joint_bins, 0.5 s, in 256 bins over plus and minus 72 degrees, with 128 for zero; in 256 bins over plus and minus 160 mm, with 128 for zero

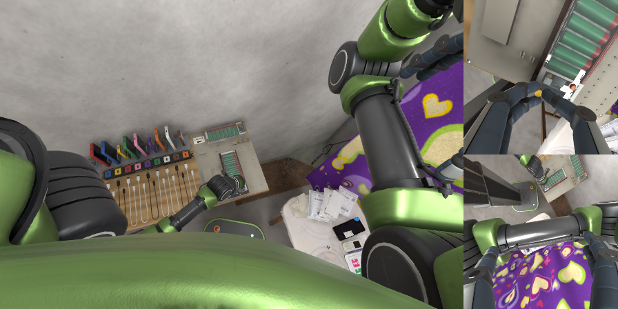R joints -3 76 129 -2 114 2, 271 -206 1622, 0 0 -100, 100 0 0, 126, tips 0 -75 146, 12 74 147, -12 74 147. L joints -38 -23 105 6 -43 170, 305 34 906, 0 1 -100, 70 -71 -1, 0, tips 0 10 145, 12 -9 146, -12 -5 145. Torso joints 832. Base. Head 10 66. Camera 92 10 1814, 40 7 -91, 17 -99 0

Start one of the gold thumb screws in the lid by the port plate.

128 128 128 128 128 128 255 128 128 128 128 128 128 128 128 128 129 127 132 128 125 128 0 128 129 129 128 127 128 128 127 128 128 128 128 128 128 128
